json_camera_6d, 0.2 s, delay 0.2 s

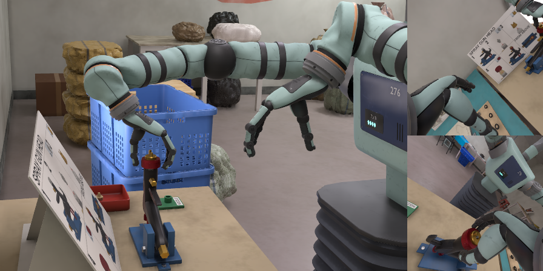R -111 56 1182, -4 96 26, 100 6 -8, 51, tips 13 8 105, 20 71 105, 5 71 105. L 116 16 848, -4 96 27, 96 -4 27, 81, tips 13 10 103, 18 -89 104, 3 -89 105. Base. Camera 1350, 4 -96 -27
{"right": {"position": [-0.111, 0.056, 1.182], "rotation": [0.091, -0.258, 0.962, 0.995, 0.058, -0.078], "gripper": 0.051, "thumb": [0.013, 0.008, 0.105], "index": [0.020, 0.071, 0.105], "middle": [0.005, 0.071, 0.105]}, "left": {"position": [0.116, 0.016, 0.848], "rotation": [-0.275, -0.270, 0.923, 0.961, -0.040, 0.275], "gripper": 0.081, "thumb": [0.013, 0.010, 0.103], "index": [0.018, -0.089, 0.104], "middle": [0.003, -0.089, 0.105]}, "base": [0.000, 0.000, 0.000]}

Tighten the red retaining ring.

{"right": {"position": [-0.112, 0.054, 1.179], "rotation": [-0.710, -0.222, 0.669, 0.703, -0.164, 0.692], "gripper": 0.051, "thumb": [0.013, 0.007, 0.105], "index": [0.020, 0.071, 0.105], "middle": [0.005, 0.071, 0.105]}, "left": {"position": [0.117, 0.017, 0.847], "rotation": [-0.274, -0.271, 0.923, 0.961, -0.038, 0.274], "gripper": 0.081, "thumb": [0.013, 0.010, 0.103], "index": [0.018, -0.089, 0.104], "middle": [0.003, -0.090, 0.105]}, "base": [0.000, 0.000, 0.000]}
